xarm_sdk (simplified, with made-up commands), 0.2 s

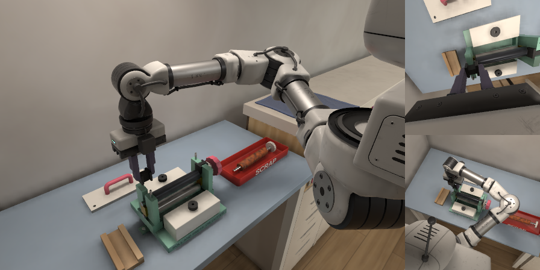R 635 151 176, 1 0 -100, -2 -100 0, 28. Base. Camera 182 360 555, 65 -57 -50, -66 -75 0
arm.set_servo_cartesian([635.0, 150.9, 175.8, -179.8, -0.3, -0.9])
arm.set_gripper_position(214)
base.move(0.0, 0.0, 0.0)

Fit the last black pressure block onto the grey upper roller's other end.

arm.set_servo_cartesian([623.3, 158.4, 164.8, -179.8, 0.1, -0.8])
arm.set_gripper_position(0)
base.move(-0.2, 0.0, 0.0)
